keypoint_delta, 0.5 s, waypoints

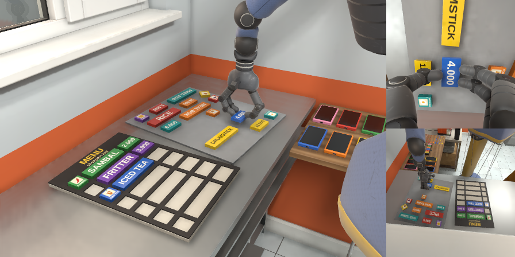R 170 619 1203, -1 100 0, -82 -1 57, 32, tips 0 -28 159, 15 27 160, -15 27 160. Base. Camera 661, 0 49 87, 100 0 0

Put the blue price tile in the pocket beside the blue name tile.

R340488378481501510504500489t500506497i500496498m500497498 B500500500
